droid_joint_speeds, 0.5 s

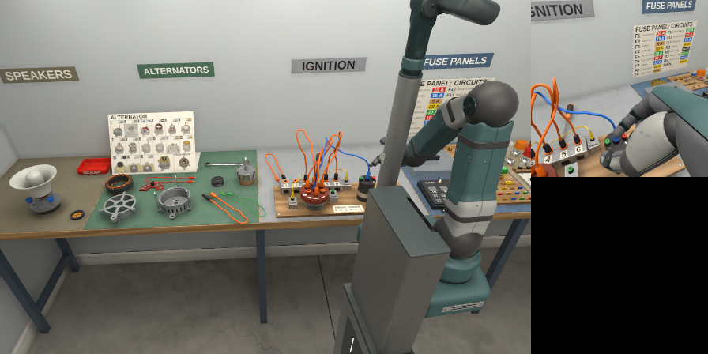R joints -87 2 143 -19 58, 46 467 1154, -49 48 -73, 71 70 -1, 12, tips 15 28 124, 15 66 125, 6 44 74. Torso joints 745. Base. Camera -503 -586 1895, 11 81 -58, 99 -15 -2

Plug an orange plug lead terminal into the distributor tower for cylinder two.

[0.00, 0.00, 0.00, 0.00, 0.00, 0.87, 0.000, 0.000, 0.000, 0.000, 0.000, 0.000, 0.000, 0.000, 0.000, 0.000, -0.270, 0.016, -0.244]
